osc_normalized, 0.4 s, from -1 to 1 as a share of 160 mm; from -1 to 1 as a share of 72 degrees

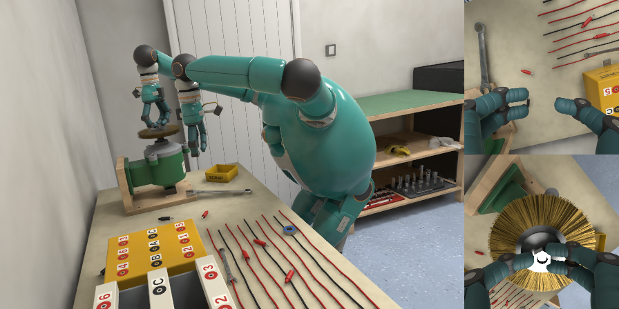R 566 5 1062, -1 -1 -100, -69 -73 1, 13, tips 0 -17 129, 12 13 131, -12 13 130. L 488 277 1018, 0 0 -100, 34 94 0, 30, tips 0 24 130, 12 -23 131, -12 -23 130. Base. Camera 631 1170 1282, -25 -92 -29, -95 29 -12

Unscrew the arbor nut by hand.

[0.000, 0.000, 0.000, 0.000, 0.000, 0.000, 0.54, 0.000, -0.027, 0.001, 0.000, 0.061, -0.003, 0.000, 0.060, 0.000, 0.000, 0.000, 0.000, 0.000, 0.000, 0.000, 0.52, 0.000, 0.000, 0.000, 0.000, 0.000, 0.000, 0.000, 0.000, 0.000, 0.000, 0.000, 0.000]
